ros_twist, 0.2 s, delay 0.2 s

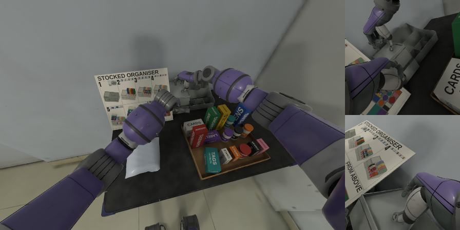R 716 -160 896, 30 22 -93, 75 55 37, 28, tips 17 17 124, 15 77 125, 6 44 75, -10 40 66. L 561 -103 841, 3 -1 -100, -92 38 -3, 0, tips 32 -78 95, 28 -110 121, 5 -40 64, -10 -38 58. Base. Head -11 50. Camera 157 -14 1320, 63 -12 -77, -18 -98 0

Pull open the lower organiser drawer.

right_twist: {linear: {x: 0.000, y: 0.001, z: -0.002}, angular: {x: 0.00, y: 0.00, z: 0.00}}
right_gripper: {position: 0.031}
right_thumb: {thumb_x: -0.005, thumb_y: -0.006, thumb_z: 0.001}
right_index: {index_x: 0.000, index_y: 0.000, index_z: 0.000}
right_middle: {middle_x: 0.000, middle_y: 0.000, middle_z: 0.000}
right_ring: {ring_x: 0.000, ring_y: 0.000, ring_z: 0.000}
left_twist: {linear: {x: 0.000, y: 0.000, z: 0.000}, angular: {x: 0.00, y: 0.00, z: 0.00}}
left_gripper: {position: 0.000}
left_thumb: {thumb_x: 0.000, thumb_y: 0.000, thumb_z: 0.000}
left_index: {index_x: 0.000, index_y: 0.000, index_z: 0.000}
left_middle: {middle_x: 0.000, middle_y: 0.000, middle_z: 0.000}
left_ring: {ring_x: 0.000, ring_y: 0.000, ring_z: 0.000}
cmd_vel: {linear: {x: 0.000, y: 0.000}, angular: {z: 0.00}}
head: {pan: 0.00, tilt: 0.00}
